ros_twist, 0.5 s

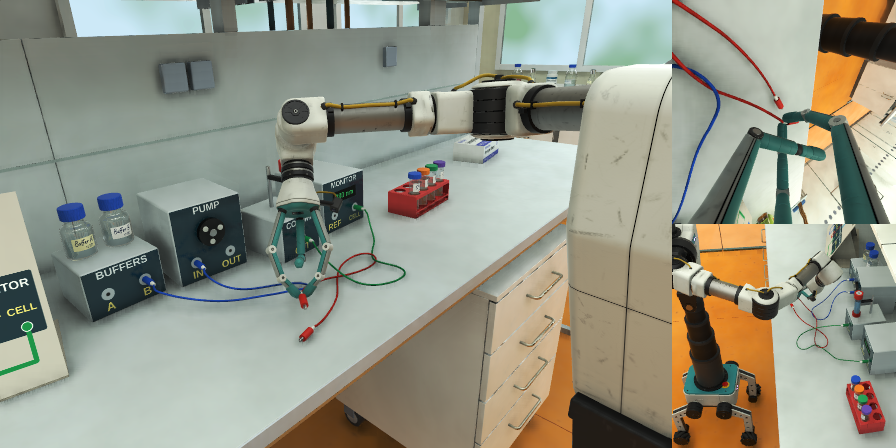R 504 34 69, -50 38 -77, -62 46 63, 33, tips 0 54 154, 7 0 195, -7 1 196. Camera -66 409 476, 72 -58 -38, -64 -77 -4

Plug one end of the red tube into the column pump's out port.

twist: {linear: {x: 0.049, y: 0.030, z: 0.008}, angular: {x: 0.00, y: 0.02, z: -0.72}}
gripper: {position: 0.030}
thumb: {thumb_x: 0.000, thumb_y: 0.000, thumb_z: 0.000}
index: {index_x: 0.000, index_y: 0.000, index_z: 0.000}
middle: {middle_x: 0.000, middle_y: 0.000, middle_z: 0.000}
